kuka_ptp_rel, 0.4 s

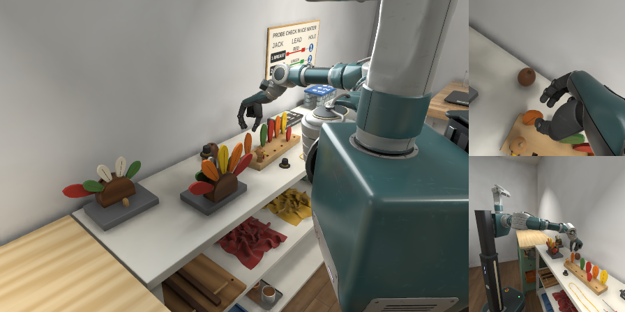R joints 81 130 -94 83 117 -45 -17, 168 -716 148, 11 13 -99, 80 -60 1, 26, tips 15 26 124, 23 67 125, 6 67 125, -10 41 66, -22 38 59. Torso joints 712. Base. Camera 244 363 619, -2 -88 -48, -100 2 0

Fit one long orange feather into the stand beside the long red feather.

PTP_REL {A1 0.53, A2 -0.12, A3 -0.69, A4 -0.40, A5 0.29, A6 0.13, A7 -0.41}
GRIP(26.2)
